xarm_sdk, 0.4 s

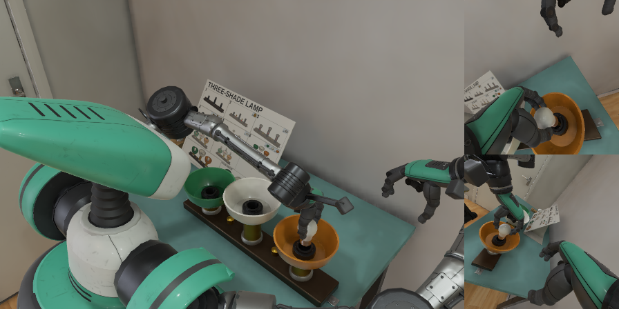R 540 -331 274, 2 14 -99, 18 97 14, 70, tips 15 5 124, 23 90 125, 6 89 125, -10 40 66, -21 39 60. L 419 -178 188, 1 -1 -100, -96 -27 0, 38, tips 15 -19 124, 24 -72 125, 6 -72 125, -10 -43 56, -22 -41 51. Base. Camera -137 -504 823, 57 59 -57, 71 -70 -1
right.set_servo_cartesian([539.8, -331.0, 274.0, 171.7, -0.4, 169.7])
right.set_gripper_position(619)
right.move_thumb(14.8, 4.7, 124.2)
right.move_index(23.5, 89.7, 124.9)
right.move_middle(6.0, 89.3, 125.1)
right.move_ring(-9.6, 39.9, 66.0)
right.move_little(-21.1, 38.8, 59.7)
left.set_servo_cartesian([418.5, -177.7, 187.9, -179.8, -0.4, -74.6])
left.set_gripper_position(334)
left.move_thumb(15.3, -19.0, 124.4)
left.move_index(24.2, -71.5, 125.1)
left.move_middle(6.1, -71.8, 125.3)
left.move_ring(-9.9, -42.5, 55.8)
left.move_little(-21.7, -41.5, 50.9)
base.move(0.0, 0.0, 0.0)

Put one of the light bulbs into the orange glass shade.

right.set_servo_cartesian([539.8, -330.8, 274.1, 171.7, -0.4, 169.7])
right.set_gripper_position(618)
right.move_thumb(14.9, 4.7, 124.3)
right.move_middle(6.1, 89.2, 125.1)
right.move_little(-20.8, 38.8, 59.7)
left.set_servo_cartesian([418.6, -177.7, 168.4, -179.8, -0.4, -74.6])
left.set_gripper_position(202)
left.move_thumb(16.2, -30.8, 122.5)
left.move_index(23.4, -65.1, 124.1)
left.move_middle(6.0, -66.6, 124.1)
left.move_ring(-10.3, -41.9, 56.0)
left.move_little(-21.2, -41.1, 51.7)
